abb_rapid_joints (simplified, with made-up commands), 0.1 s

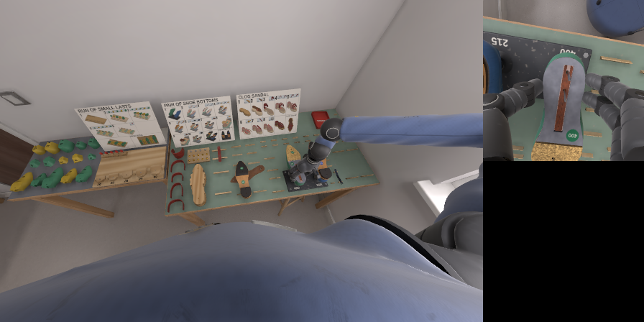R joints 72 61 -109 123 -64 -26 45, 489 -340 111, 0 1 -100, -23 97 0, 57, tips 0 -41 176, 15 39 178, -15 39 178. Torso joints 945. Base. Camera 122 -9 943, 49 0 -87, -1 -100 0
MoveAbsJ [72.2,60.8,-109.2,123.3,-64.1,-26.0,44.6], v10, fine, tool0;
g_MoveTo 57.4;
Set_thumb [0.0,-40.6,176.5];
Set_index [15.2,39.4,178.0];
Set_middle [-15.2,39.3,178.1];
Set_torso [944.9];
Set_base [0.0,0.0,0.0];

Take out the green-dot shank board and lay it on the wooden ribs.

g_MoveTo 40.6;
Set_thumb [0.0,-32.4,174.7];
Set_index [15.2,34.0,177.2];
Set_middle [-15.2,33.9,177.3];
